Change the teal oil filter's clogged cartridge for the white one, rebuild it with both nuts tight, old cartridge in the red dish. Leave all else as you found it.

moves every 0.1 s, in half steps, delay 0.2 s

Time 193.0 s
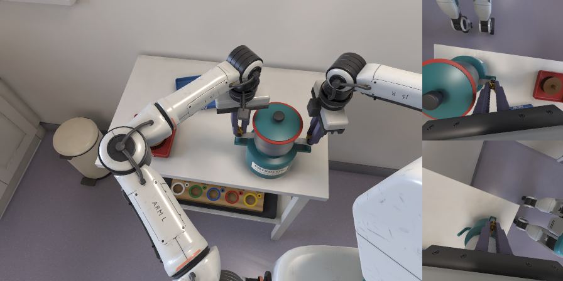C560 R559683355500600500500500400014e612597304 L508683363500600500400500499014e451620315

hold
R500500500 L500500500500498500500
hold
hold
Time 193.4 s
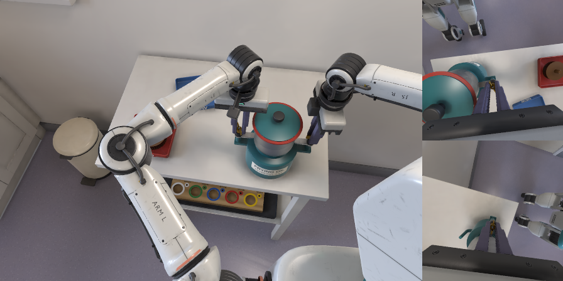C560 R559683355500600500494500400014e611597304 L508683363500600500401500515014e451620315

hold
hold
R500500500500500500510
hold
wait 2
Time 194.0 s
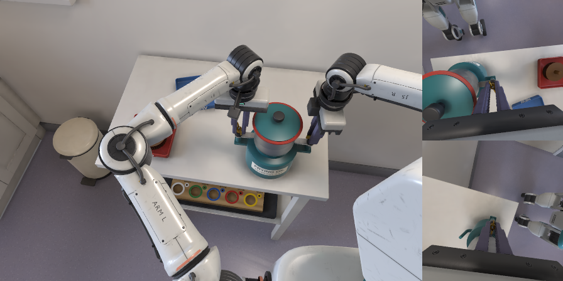C560 R559683355500600500494500400016e611597304 L508683363499600500401499514014e451620315

R500494500
R500484500
R500476500500490500500
R500472500500470500500
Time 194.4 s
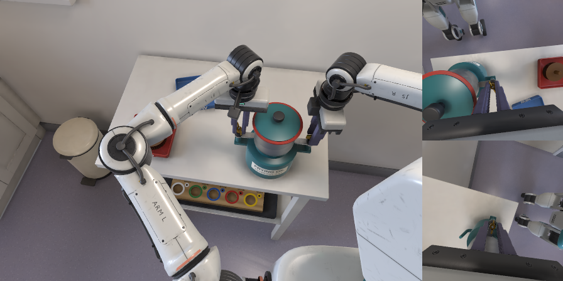C560 R559683355500600500494500400024e611597304 L508683363499600500401499514014e451620315

R500476500500444500500
R500488500500420500500
R500498500500404500500
R500500500500398500500
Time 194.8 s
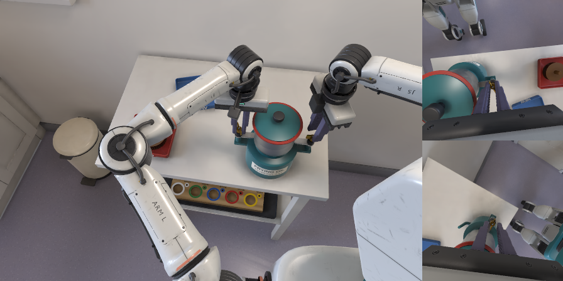C560 R559677355500600500526500403024e612596304 L508683363499600500401499514014e451620315

R500500500500398500500
R500500500500398500500
R500500500500396500500
R500500500500396500500e508514508
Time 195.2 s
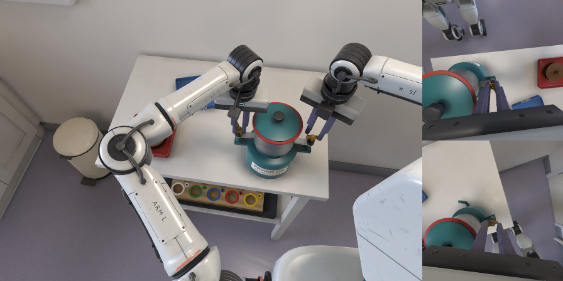C560 R559677355500600500586500448024e616600306 L508683363500600500401500514014e451620315

R500500500500398500500
R500500500500398500500
R500500500500398500500
R498500500500396500500
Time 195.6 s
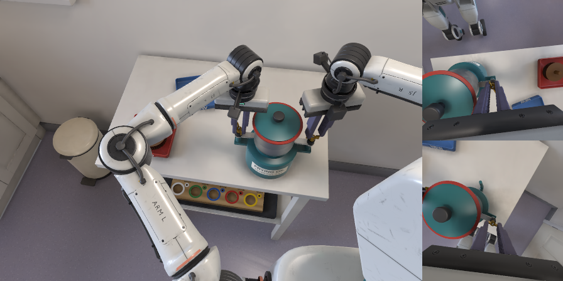C560 R559677355500600500597500524024e618604309 L508683363500600500401500514014e451620315

R500502500500398500500
R500502500500402500500
R500510500500412500500e504512504
R500522500500432500500
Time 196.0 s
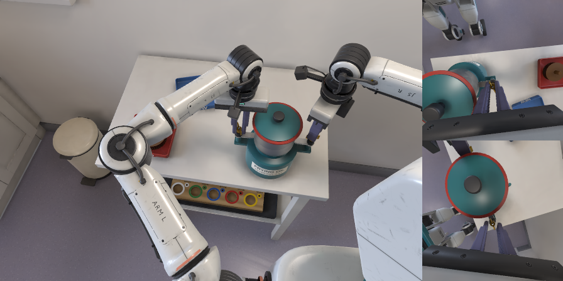C560 R559677355500600500552500585024e619609311 L508683363500600500401500514014e451620315

R500528500500454500500
R500524500500474500500
R500516500500488500475
hold
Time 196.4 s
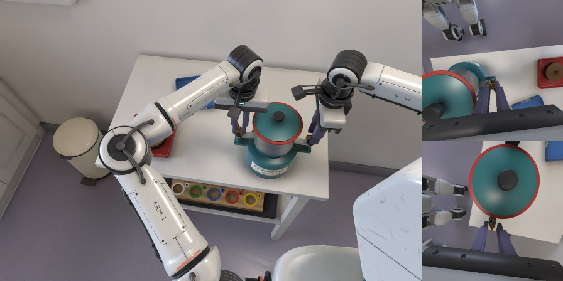C560 R559682355500600500509500600024e620612312 L508683363499600500401499514014e451620315

R500502500500498500500
hold
R500500500
hold
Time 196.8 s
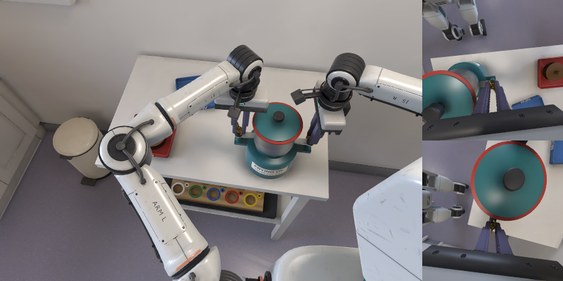C560 R559683355500600500505500600015e621613312 L508683363500600500401500514014e451620315

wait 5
R498502502
hold
hold
R500502502500546500500
R500502502500592500500
R498502502500606500500
R498502502500608500500
R498502502500608500500e494478490
